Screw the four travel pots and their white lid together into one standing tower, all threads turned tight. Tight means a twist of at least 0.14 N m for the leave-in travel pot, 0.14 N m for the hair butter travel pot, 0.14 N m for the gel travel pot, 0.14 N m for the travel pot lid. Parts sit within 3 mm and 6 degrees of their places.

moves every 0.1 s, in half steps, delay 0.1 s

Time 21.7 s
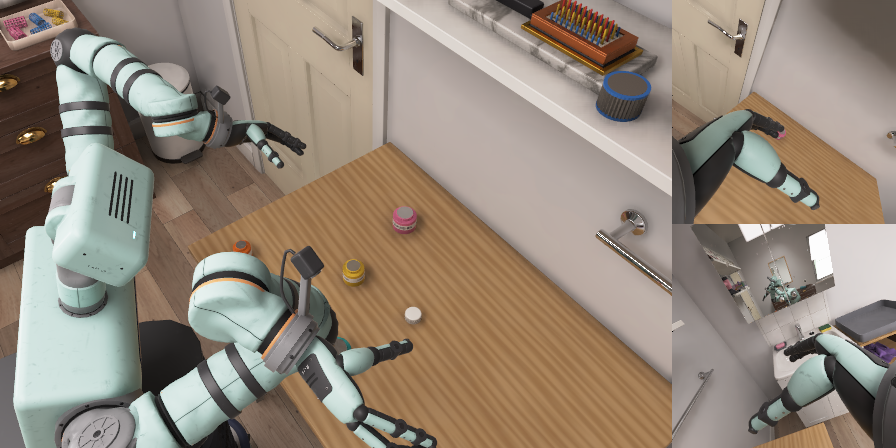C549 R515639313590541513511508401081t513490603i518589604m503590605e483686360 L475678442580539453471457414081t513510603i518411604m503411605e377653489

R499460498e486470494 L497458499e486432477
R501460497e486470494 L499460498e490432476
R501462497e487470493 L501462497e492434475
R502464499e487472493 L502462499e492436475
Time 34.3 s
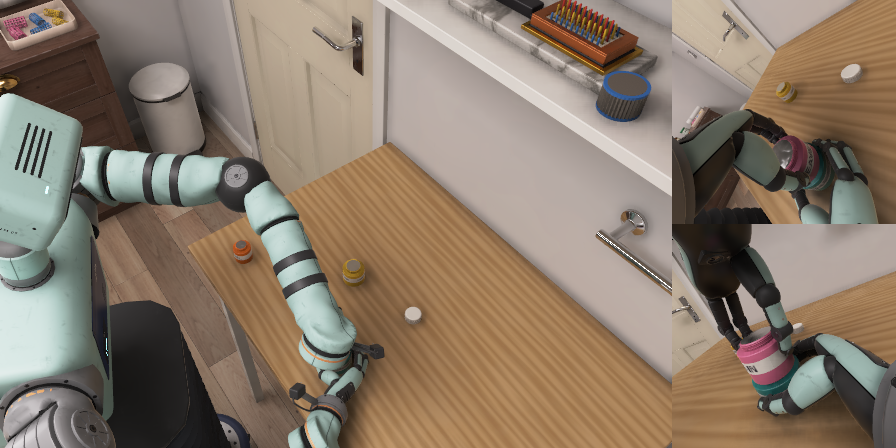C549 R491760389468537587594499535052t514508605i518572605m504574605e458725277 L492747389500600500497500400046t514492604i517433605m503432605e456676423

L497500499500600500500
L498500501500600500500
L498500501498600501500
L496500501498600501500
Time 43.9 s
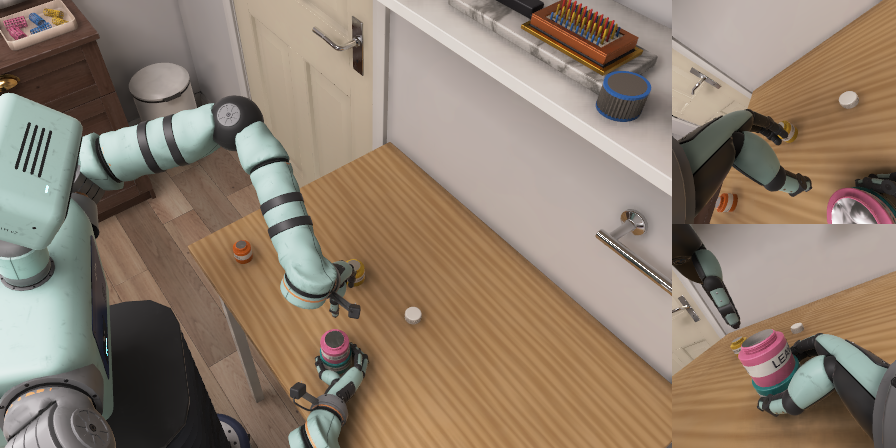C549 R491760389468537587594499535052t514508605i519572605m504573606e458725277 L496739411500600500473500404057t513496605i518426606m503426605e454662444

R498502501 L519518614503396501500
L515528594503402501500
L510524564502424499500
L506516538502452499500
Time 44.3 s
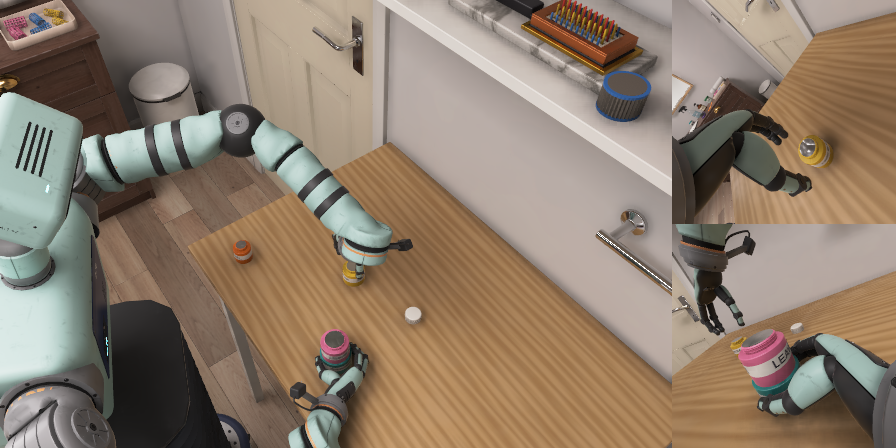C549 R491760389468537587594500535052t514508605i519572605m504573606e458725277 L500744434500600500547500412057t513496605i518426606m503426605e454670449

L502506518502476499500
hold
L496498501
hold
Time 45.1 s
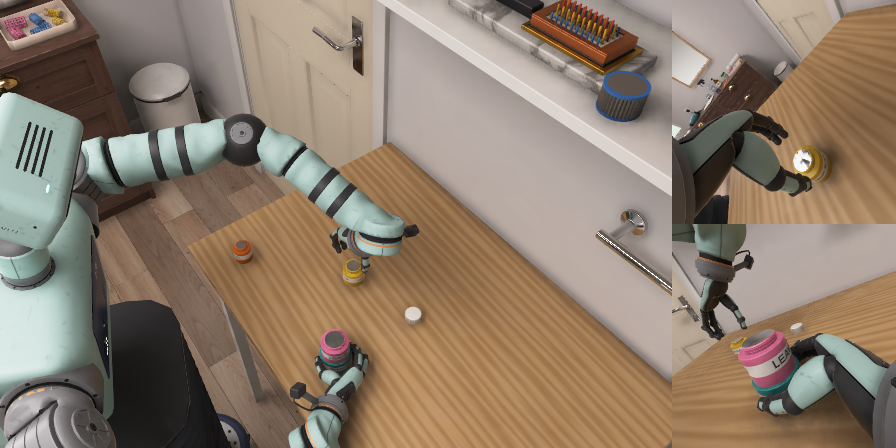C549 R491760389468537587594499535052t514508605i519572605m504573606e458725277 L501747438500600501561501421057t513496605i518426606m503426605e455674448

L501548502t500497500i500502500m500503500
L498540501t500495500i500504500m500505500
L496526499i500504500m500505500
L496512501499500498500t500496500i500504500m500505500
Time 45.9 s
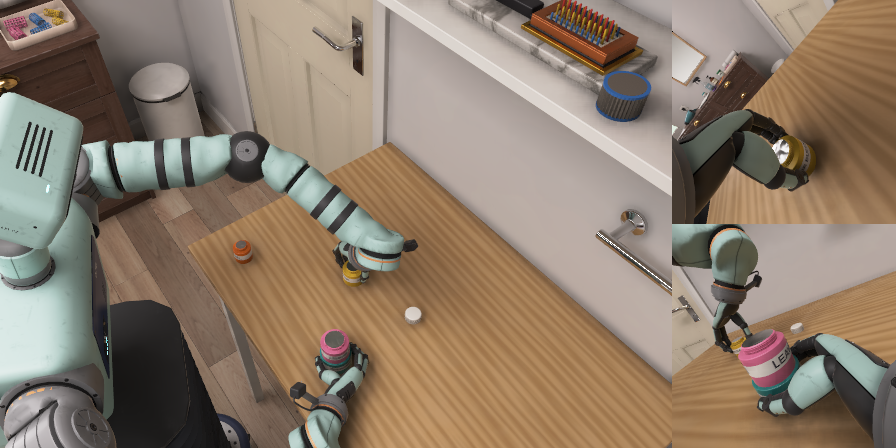C549 R491760389468537587594499535052t514508605i519572605m504573606e458725277 L501758438500600500561500421043t513489605i518433606m503434606e455683446

Lt500499500i500501500
Lt500493499i500503499m500502499
Lt501485498i500507499m500505499
L498496501t501483497i500509498m500506498
L498484501
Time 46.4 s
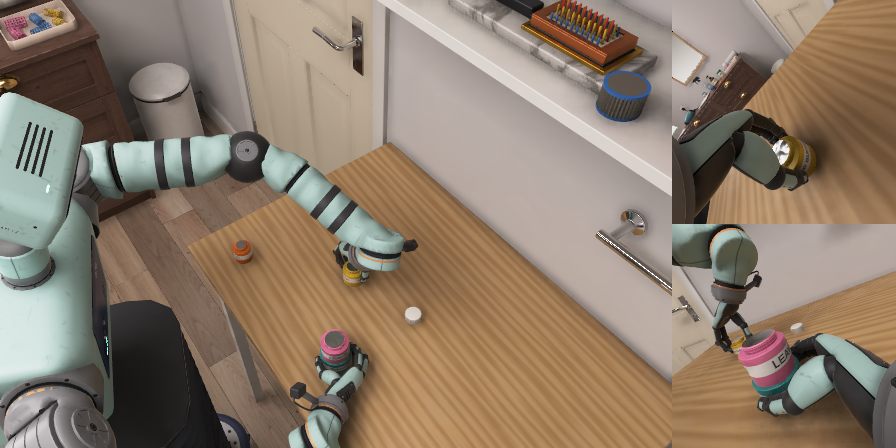C549 R491760389468537587594499535052t514508605i519572605m504573606e458725277 L501758438500600500561500421040t513488604i518435605m503435605e455683446

L498466501500496500500t501484497i499511498m501507498
L496442495500474500500e499478498
L493422483500448500500
L488416462498422501500m500507499
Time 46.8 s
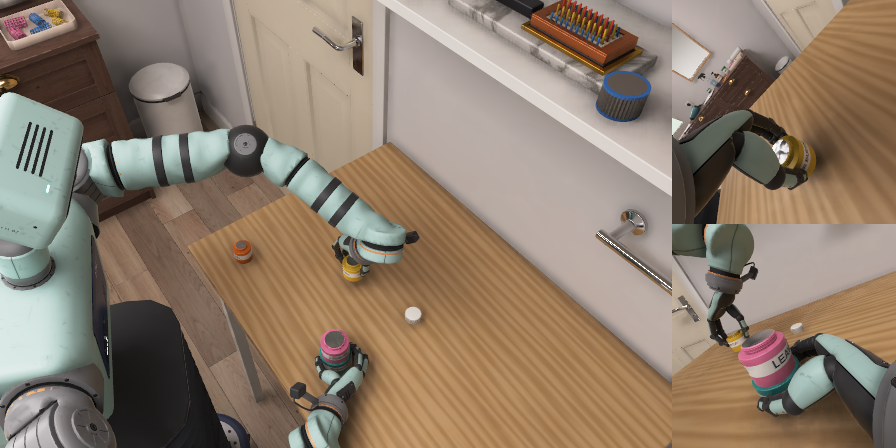C549 R491760389468537587594499535052t514508605i518572605m504573606e458725277 L501750437500600501567500426039t513487604i518436605m503436605e455679447

L484424438498404501500
L478446410500394500500
L472472391500392500500
L469488382499394503500
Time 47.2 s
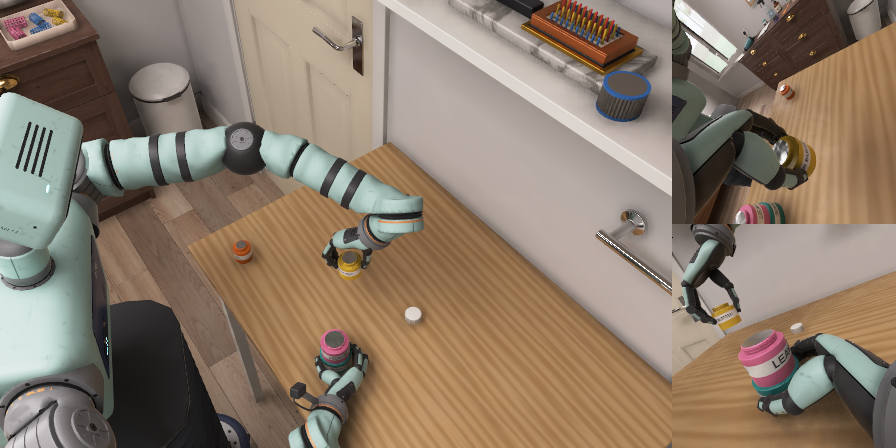C549 R491760389468537587594499535052t514508605i518572605m504573606e458725277 L499735423501600501599499486039t513487604i518436605m503436605e456675443

Rt501532493 L469496382498394501500e487586533
L471502396498392501500
L478502419496398499500
L487502445496420499500
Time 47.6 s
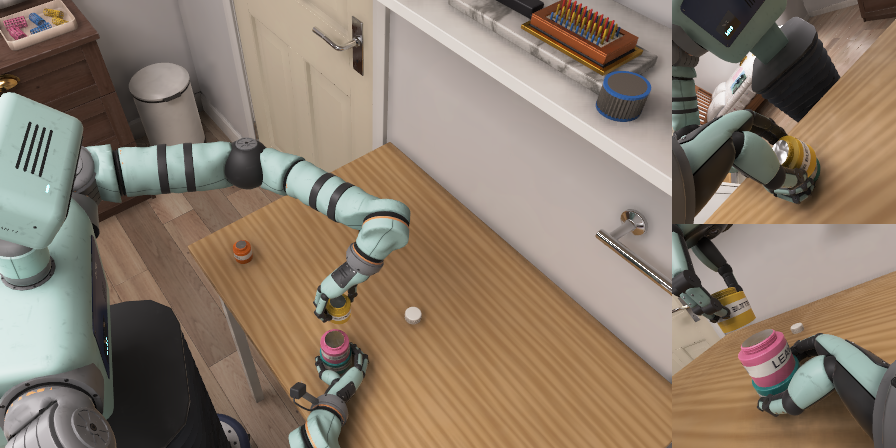C549 R491760389467537587594499535052t514508605i518572605m504573606e458724277 L493734398501600502578498562039t513487604i518436605m503436605e453692450

L492500467496446501500
L495500485496472501500
L496500495
hold
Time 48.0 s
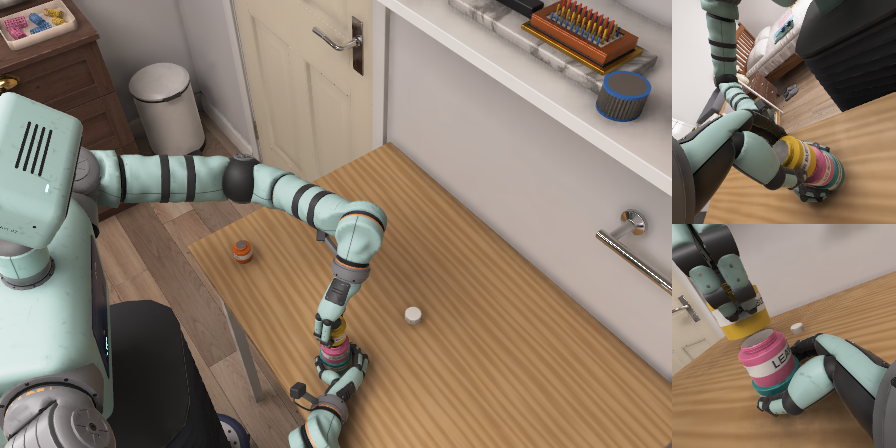C549 R491760389468537587594499535052t514508605i518572605m504573606e458724277 L491735389500600501545499589039t513487604i518436605m503436605e449703453

hold
L498504501
L497510499t500483497
L497512499
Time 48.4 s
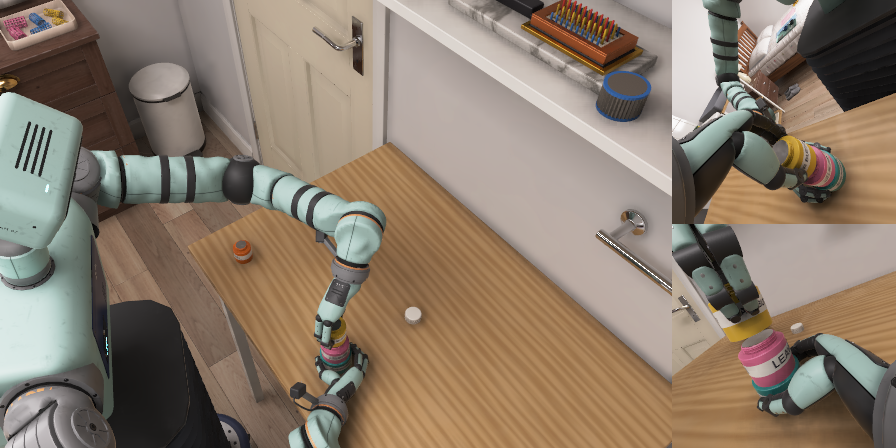C549 R491760389468537587594499535052t514508605i518572605m504573606e458724277 L491736389500600500545500589039t513487604i518436605m503436605e449704453

L498510501
L499508503
L498504501499506498500
L498500501499540498500
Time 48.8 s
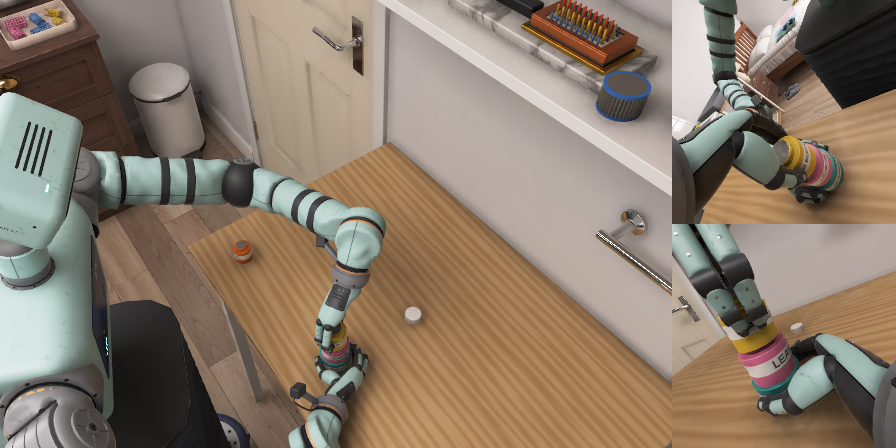C549 R491760389467537587594499535052t514508605i518572605m504573606e458724277 L491739389500600500545500589039t513488604i518436605m503436605e448705453

L496502501500578500500
L497502499500594500500
L498500501500600500500
L496500501502602499500
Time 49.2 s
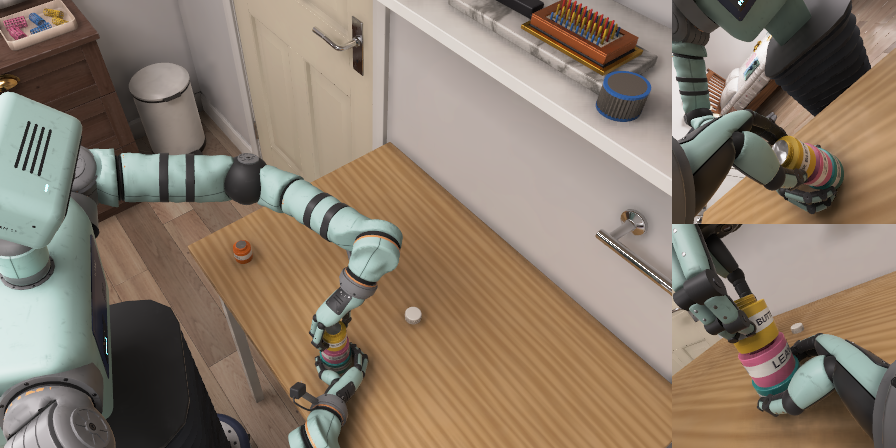C549 R491760389468537587594499535052t514508605i518572605m504573606e458724277 L491739389500600499582500558039t513488604i518436605m503437605e454694443

L498500501502600499500
L498500501502600499500
L496500501501602497500
L497500503501602497500
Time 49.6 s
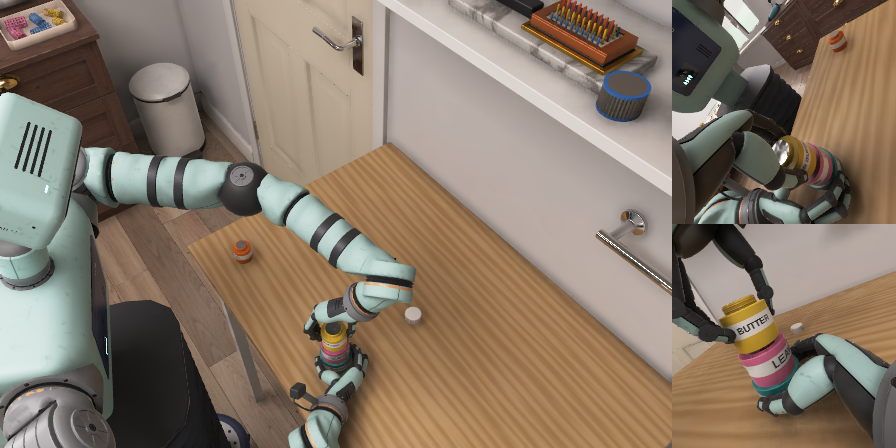C549 R491760389468537587594499535052t514508605i518572605m504573606e458725277 L491739389500600499599500484039t514488604i518436605m503437605e456680423

L499500503502602499500e497472476
L499500503502602499500t498483498i500509499
L497500503500602500500
L499500503500602500500
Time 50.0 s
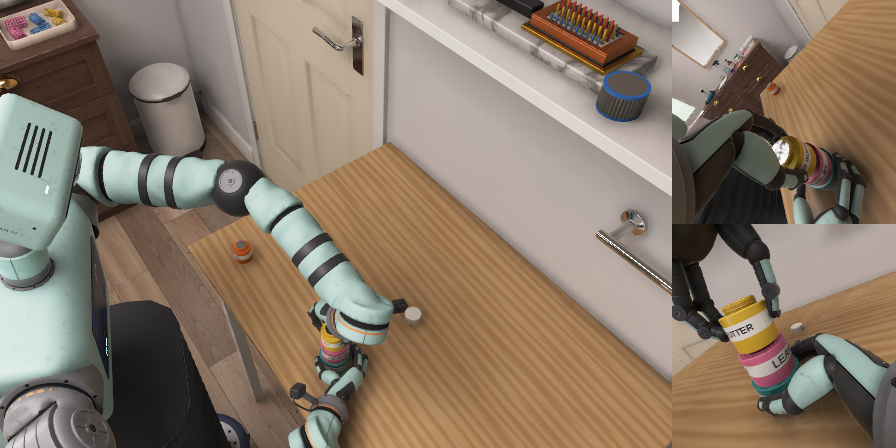C549 R491760389468537587594499535052t514508605i518572605m504573606e458725277 L491739389501600500559499419039t514488604i518436605m503437605e456673419

L498500501502600499500
L498500501502600499500e499472536
L498502501500600500500
L498502501500600500500
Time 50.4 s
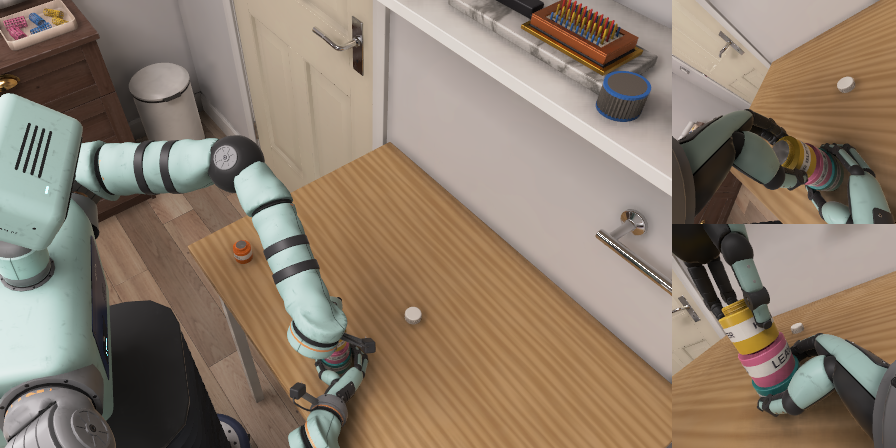C549 R491760389468537587594499535052t514508605i518572605m504573606e458725277 L492739389501600500486500401039t513488605i518437605m503437605e455664425

L497500503500602500500
L499500503500602500500t500482497
L498502501500600500500e491496578
L498502501498600501500
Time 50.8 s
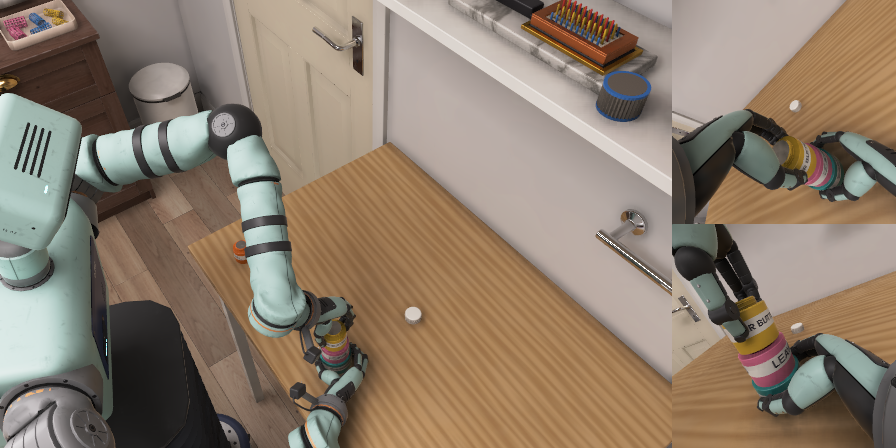C549 R491760389468537587594499535052t514508605i518572605m504573606e458725277 L492739389501600500420501440039t512488605i518437605m503437605e454658437

L499500503498602501500
L496500501500602500500
L496502501500598500500t500487498i499507499m501504499
L499502503498584501500t500496500i500502500m500502500
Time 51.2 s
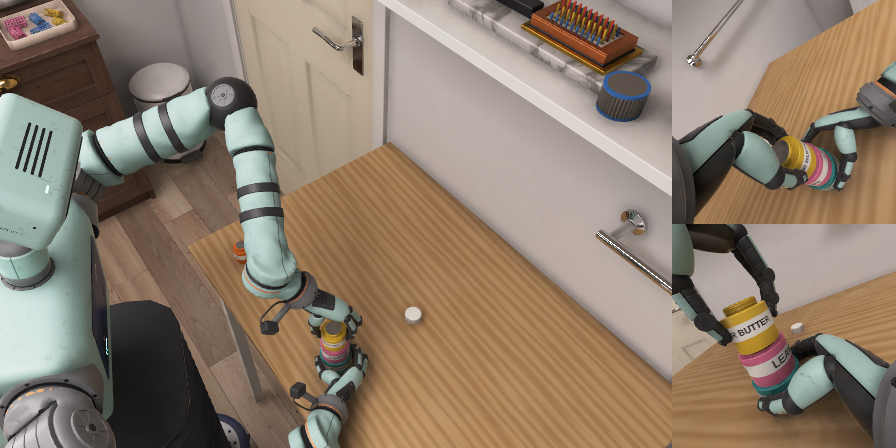C549 R491760389468537587594499535052t514508605i518572605m504573606e458725277 L492739389500600501401500513039t512488605i518436605m503436605e450659454

L499500503498566501500t500501500i500499500m499500500
L499500503498536501500t500502500m500499500
L498500501498512501500t499502500i500499500m500498500
Lt499502500i500498500m500497500
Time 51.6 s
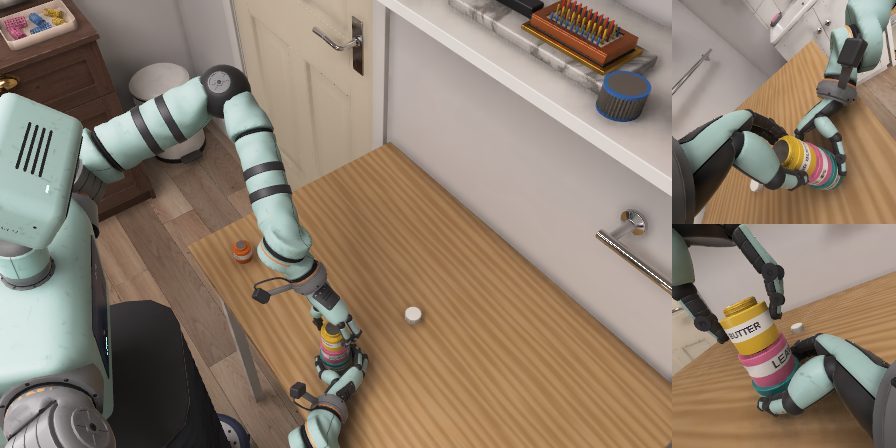C549 R491760389468537587594499535052t514508605i518572605m504573606e458725277 L492739389500600501418500558042t513490605i518435605m503435606e447659462

Lt500505500i500494500m500493500
Lt500504500i500494500
Lt500502500
L498498501500478500500m501499500
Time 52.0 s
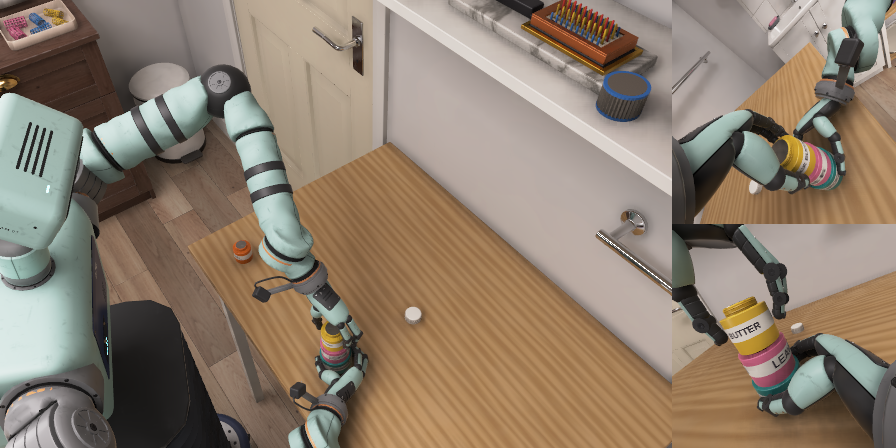C549 R491760389468537587594499535052t514508605i518572605m504573606e458725277 L491740389500600500419500559052t512494605i518430606m503429606e447659462

L499498503500440500500t500499500
L498498501500412500500
L498498501500402500500
L500496500499400498500
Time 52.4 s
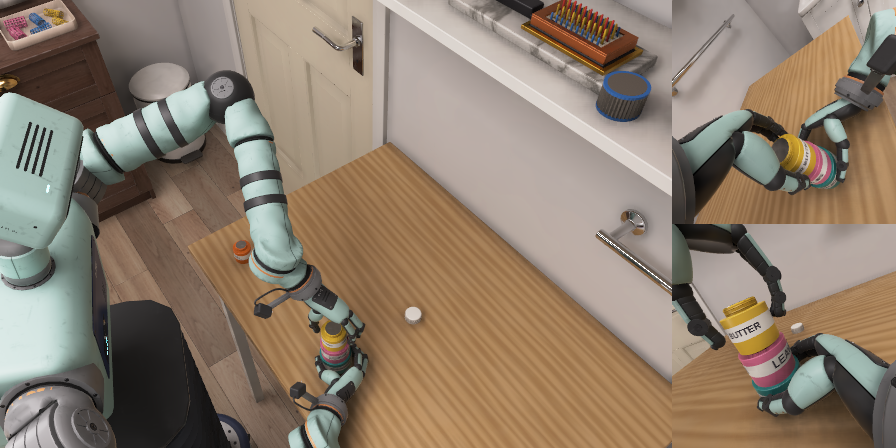C549 R491760389468537587594499535052t514508605i518572605m504573606e458725277 L491740389499600500403500522053t512494605i518428605m504428606e450660458

L500496500502398499500
L498498501502398499500
L496498501502398499500
L496496501502398499500
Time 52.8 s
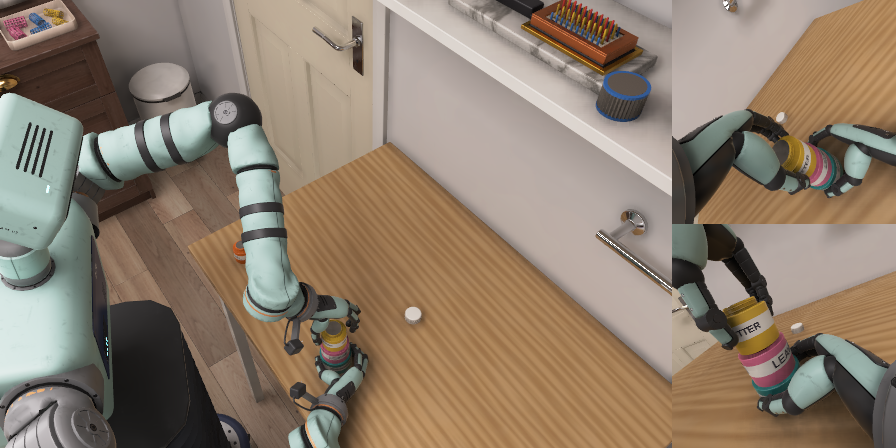C549 R491760389468537587594499535052t514508605i518572605m504573606e458725277 L492740389500600499415500448053t512493605i518428605m504428606e454659440

L496496501503398501500
L496498501501398502500
L496498501500400500500e504540453
L496498501500400500500
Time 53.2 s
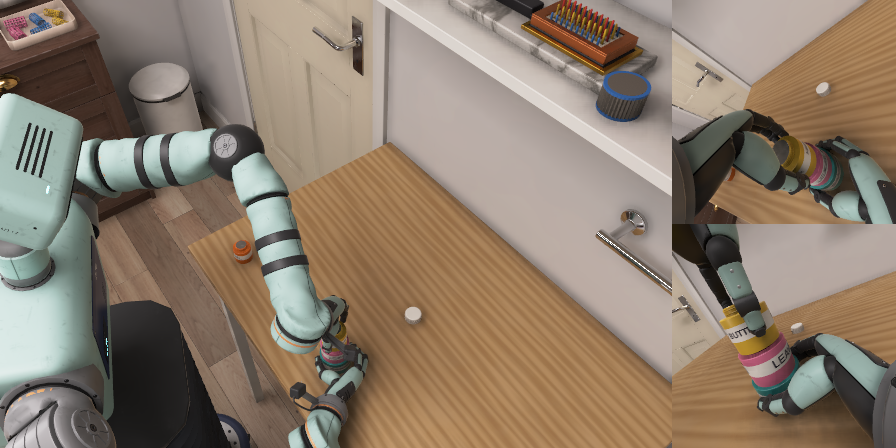C549 R491760389468537587594499535052t514508605i518572605m504573606e458725277 L492739389500600499477499403053t512493605i518428605m504428606e455663426

L496498501500400500500
L496498501500402500500
L496498501500402500500
L496496501500400500500
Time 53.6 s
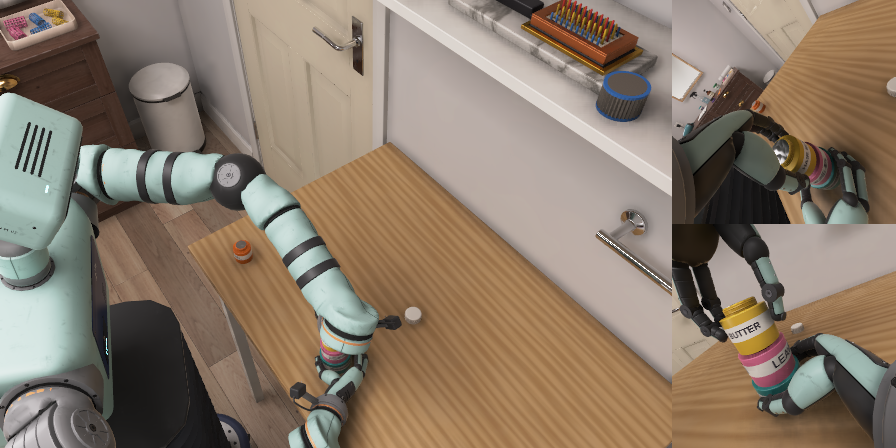C549 R491760389468537587594499535052t514508605i518572605m504573606e458725277 L491739389500600500552499415053t512493605i518428605m504428606e456672419

L497496503500402500500
L497498503500402500500
L497498503500400500500e505546557
L495498504500400500500
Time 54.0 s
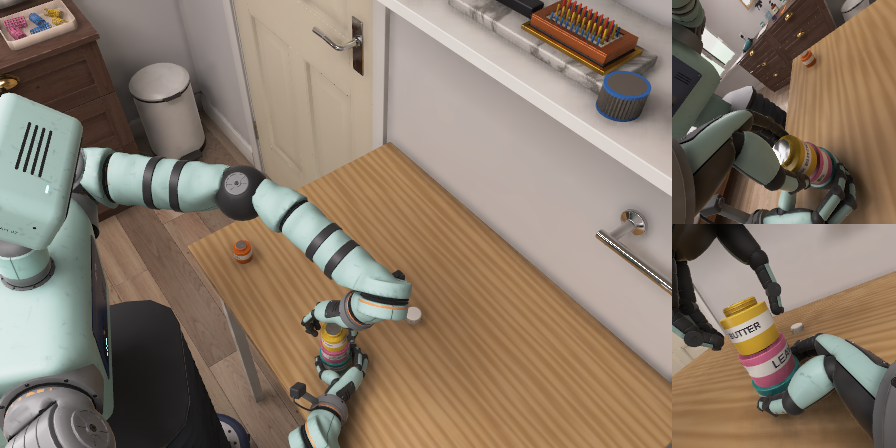C549 R491760389468537587594499535052t514508605i518572605m504573606e458725277 L491739389501600500597499476053t512493605i518428605m504428606e456679422

L497498503498402501500
L496498501497400499500
L496498501499400498500
L498496501497408499500t500496500i499505500m500505500e465578570
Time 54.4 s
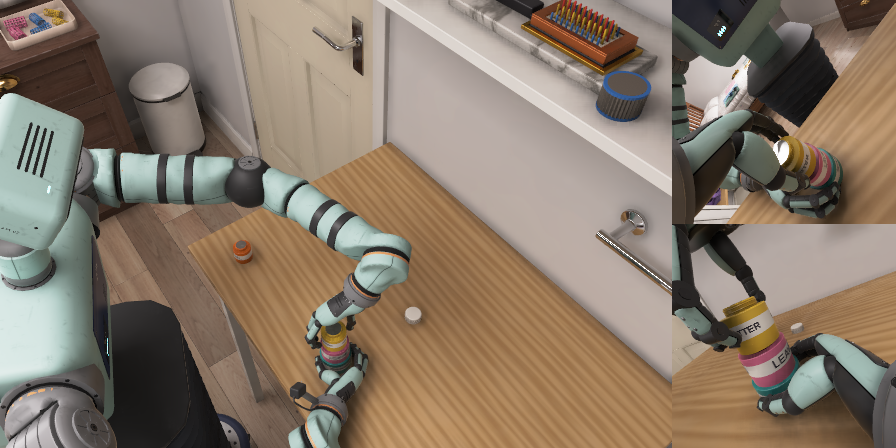C549 R491760389468537587594499535052t514508605i519572605m504573606e458725277 L491739389500600501586500550053t512493605i518428605m504428606e455692441

L498496501497424499500
L498496501497448499500t500496500m500505500
Lt500496500i500505500m500505500
L500498500500496500500t500496500i500505500m500506500
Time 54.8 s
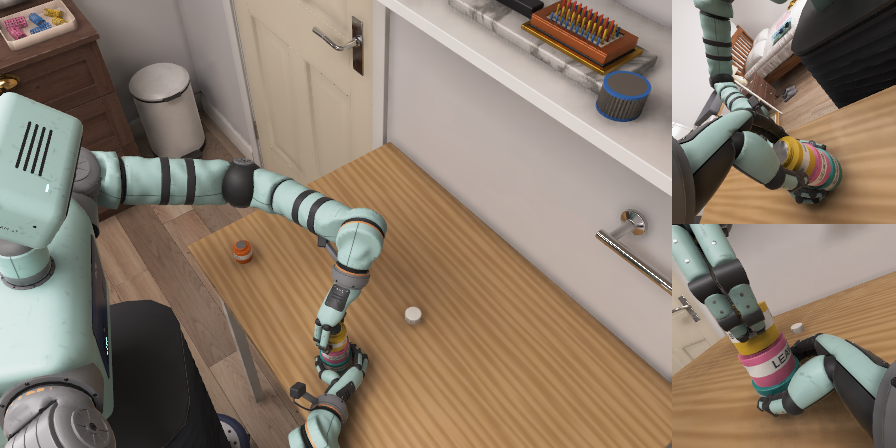C549 R491760389468537587594499535052t514508605i518572605m504573606e458725277 L491739389500600500545500589045t513490605i517432605m504433606e448706453

L498498501500500500500t500501500i500505500m500501500
Lt500497499i500502499m500502499
Lt501490499i500505499m500503499
L499498503500522500500t501483497i500508498m500505498
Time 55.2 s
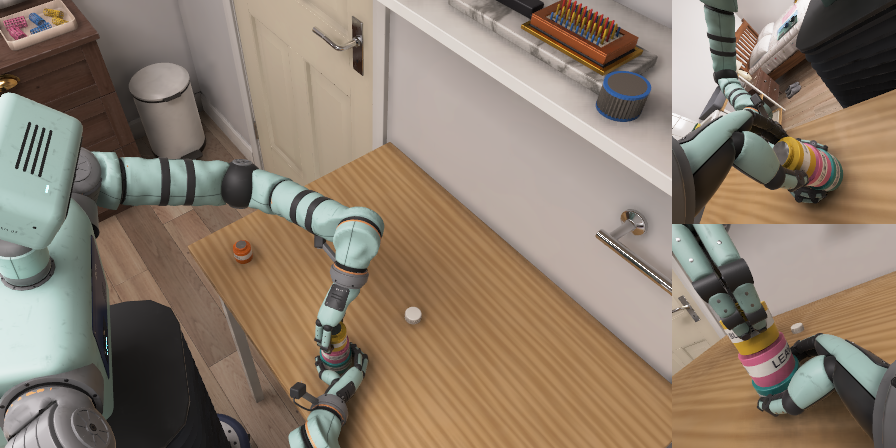C549 R491760389467537587594499535052t514508605i519572605m504573606e458725277 L491739389500600500543500590042t512490605i517435606m504435606e448707454

L499498503500560500500i500509499m500506499
L498498501500586500500t501484497i500511498m500507498
L498498501500594500500
L498498501502596499500
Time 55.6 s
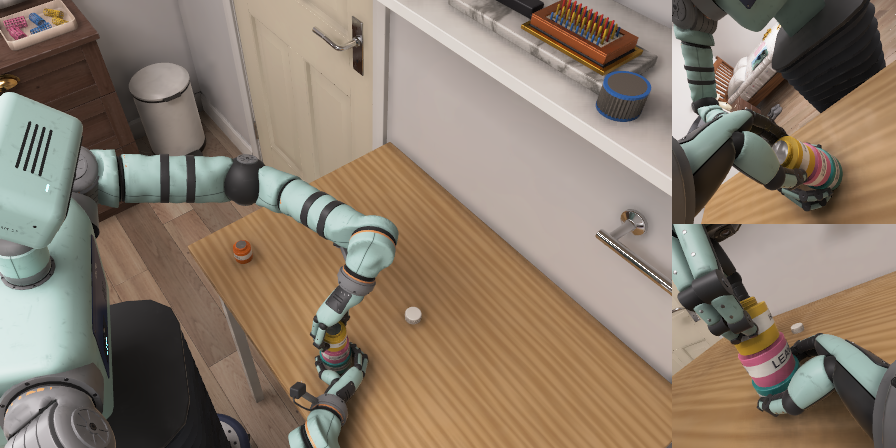C549 R491760389468537587594499535052t514508605i519572605m504573606e458725277 L491739389500600500575500566039t513488604i518436605m503435605e453697446

L498498501501598497500
L498498501499600498500
L499496503502600499500
L498496501502598499500
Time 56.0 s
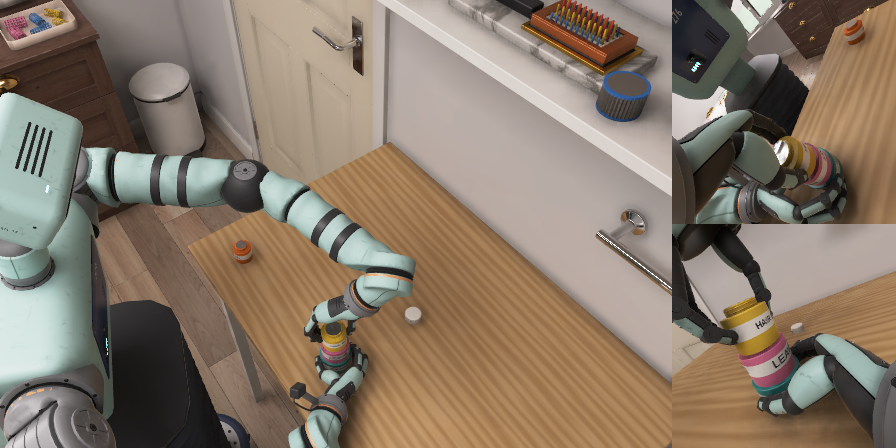C549 R491760389468537587594499535052t514508605i519572605m504573606e458725277 L491739390500600499600500497039t514488604i518436605m503436605e456682427

L498498501502600499500
L498498501502600499500e496474480
L498498501501600497500t499484498
L498498501499600498500
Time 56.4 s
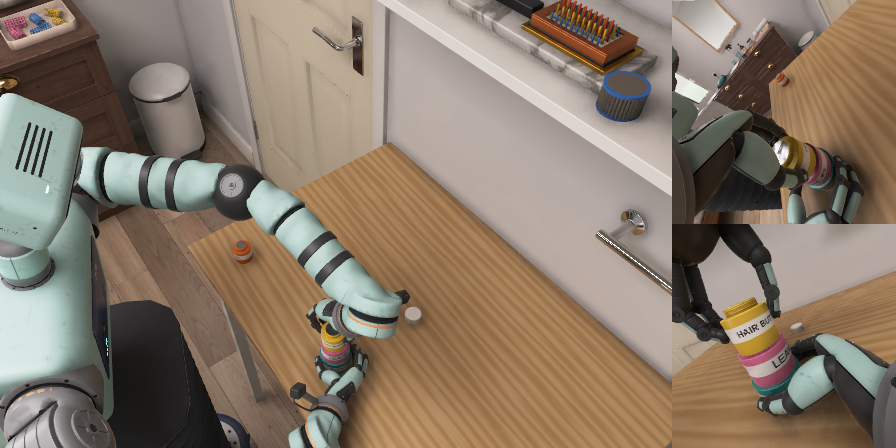C549 R491760389468537587594499535052t514508605i519572605m504573606e458725277 L492739389500600500571500429039t514488604i518436605m503436605e456675418

L498498501500598500500
L498498501500598500500
L498498501500598500500
L498498501500596500500e499476544
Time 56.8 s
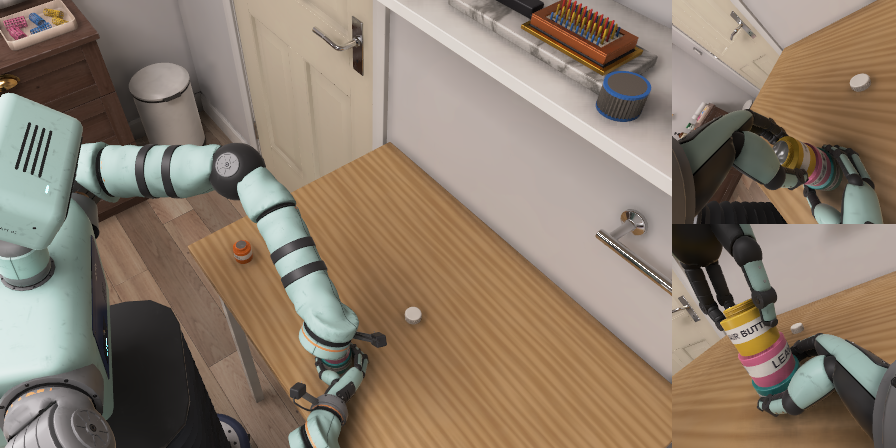C549 R491760389468537587594499535052t514508605i519572605m504573606e458725277 L492739389500600500501500400039t513488604i518436605m503436605e455666423

L497498499500596500500
L496498501500596500500t498483497m501506499
L496498501500598500500
L498498501498598501500
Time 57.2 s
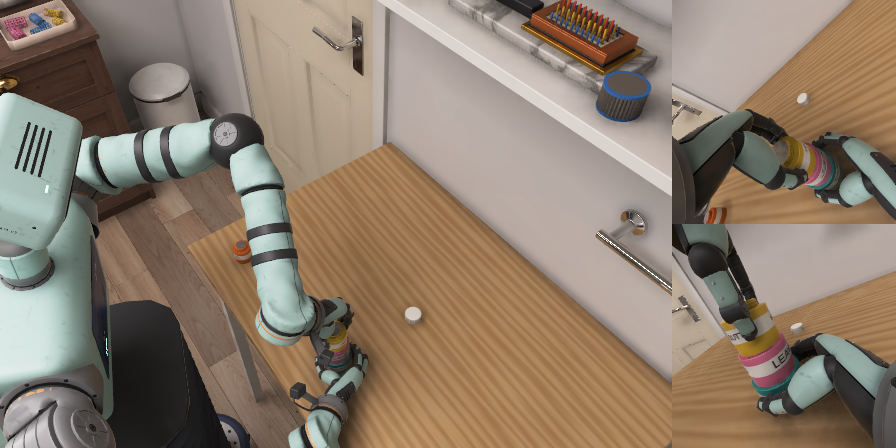C549 R491760389468537587594499535052t514508605i519572605m504573606e458725277 L492739389500600500432500426039t513488604i518436605m504436605e455660433

L496498501498596501500e488504581
L496498501497596499500
L497498503498598501500
L497498503498592501500
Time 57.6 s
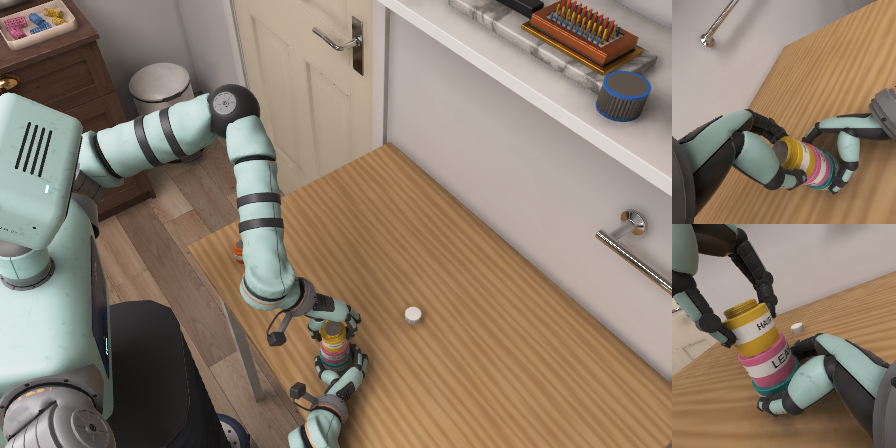C549 R491760389468537587594499535052t514508605i518572605m504573606e458725277 L491740388500600500400500493039t512487604i518436605m504435605e452659450

L499498503498580501500
L499498503498562501500
L501498502498540501500
L500498500498520501500
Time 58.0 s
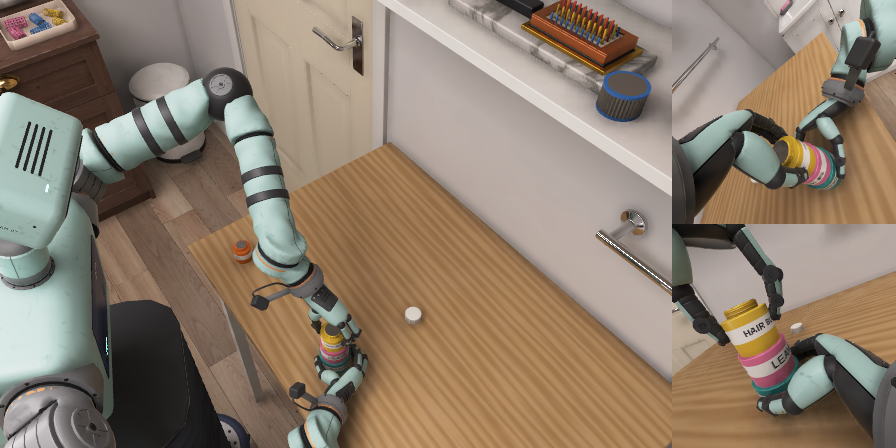C549 R491760389468537587594499535052t514507605i518572605m504573606e458725277 L491740389500600501415500552039t515487604i518436605m503435605e448660462

Lt494485497
hold
hold
L499498503500496500500t497492499i500505499m500504499
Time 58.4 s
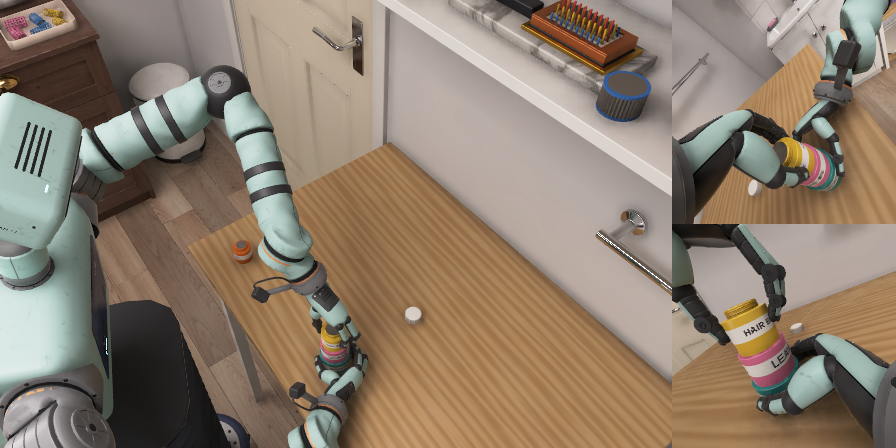C549 R491760389468537587594499535052t515508605i518572605m504573606e458725277 L491740388500600500420500559038t516487604i518437605m504435605e447659462

L499498503500490500500t501500500i500499500m500501500
L499496503t500501500m500499500
L499492503500494500500t500501500i500498500m500498500
L499478503500480500500t500502500i500498500m500498500
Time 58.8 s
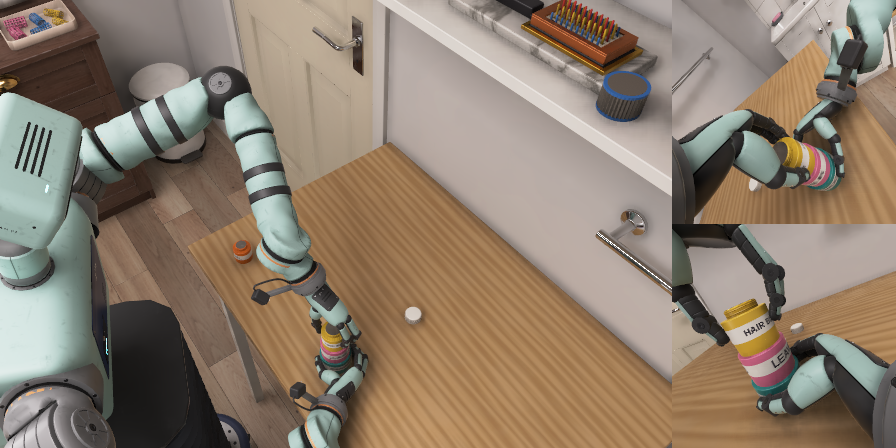C549 R491760389468537587594499535052t515508605i518572605m504573606e458725277 L491739389500600500417500556041t516488605i518435605m503434606e447659462

L498464501500460500500t500503500i500498500m500497500
L498458501500434500500t500504500i500497500m500497500
L496460501500412500500t499502500m500497500
L488474510502404499500t498501500i500498500
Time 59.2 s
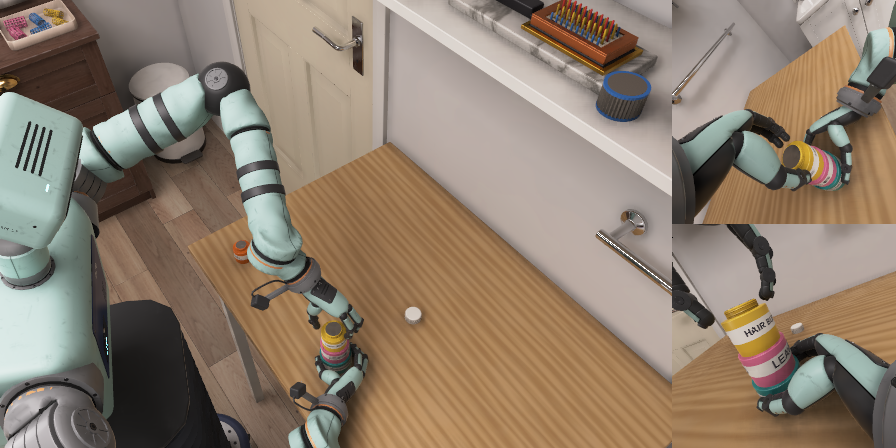C549 R491760389468537587594499535052t514508605i518572605m504573606e458725277 L491733389500600500404500527047t516491605i518432605m503431606e448655459

L478488524502402499500t497500500
Rm500488497 L463496548502400499500i500499500
L448498567502400499500
L434498584501400502500
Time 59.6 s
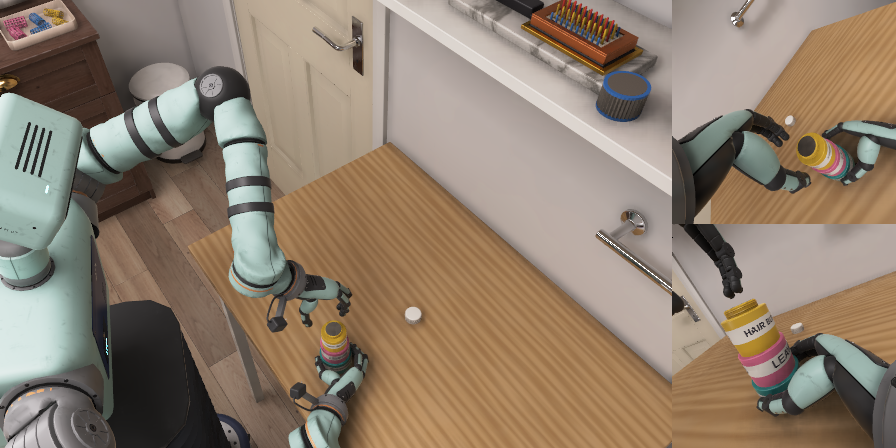C549 R491760389468537587594499535052t514508605i518572605m505573606e458725277 L487730394500600499411500454050t514492605i518430605m503430605e450650448

L425498595501400502500
L423498600503400501500
L423500602503400503500
L421506601501400504500
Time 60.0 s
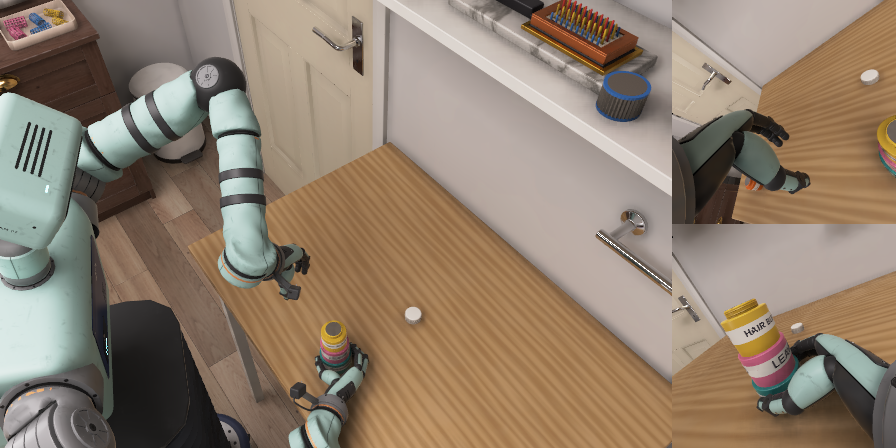C549 R491760389467537587594499535052t514508605i518572605m505573605e458725277 L472730414502600499468499405050t513492605i518430605m503430605e447648454

L421516601501400504500
L423532600501400504500e457562604
L424546598501400502500e442570609
L433552586501402502500e432566597
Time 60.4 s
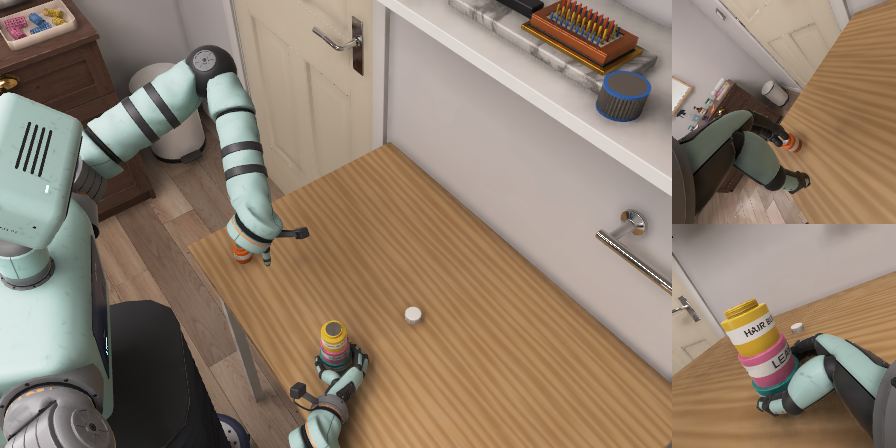C549 R491760389467537587594499535052t514508605i518572605m505573605e458725277 L455734436501600499542499409050t513492605i518430605m503430605e440657474

L443550573501406504500e429564581
L459538551501430504500
L476522529501454502500
L489508512502478499500
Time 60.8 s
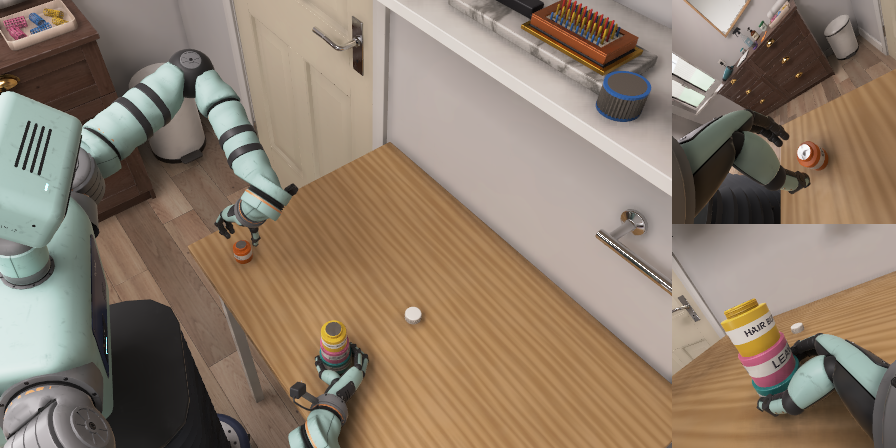C549 R491760389468538587594499535052t514508605i518572605m505573605e458724277 L443745452500600499589500455050t513492605i518430605m503430605e425670492

L494500502502494499500
hold
hold
L500498500
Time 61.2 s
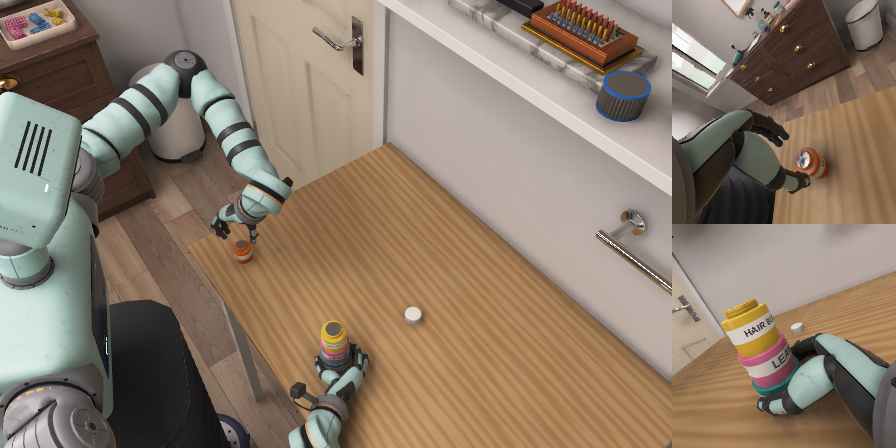C549 R491760389467537587594499535052t514508605i518572605m505573605e458724277 L441746454500600500594500465050t513492605i518430605m503430605e422672494

hold
L498502501
L499512503
L499528503498500501500
L499544503
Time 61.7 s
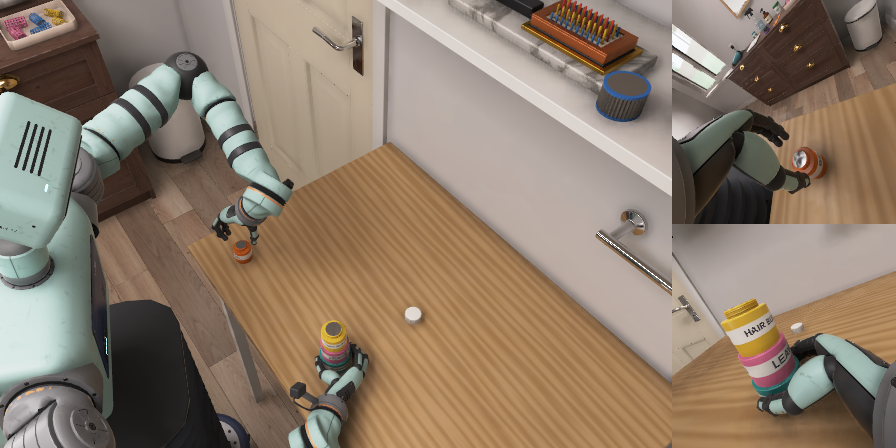C549 R491760389468537587594499535052t514508605i518572605m505573605e458724277 L441748454500600500593500465050t513492605i518430605m503430605e422672494

L498544501t500495500i500505500m500505500
L498532501
L498518501t500495500i500505500m500505500
Lt499496500i500505500m500505500
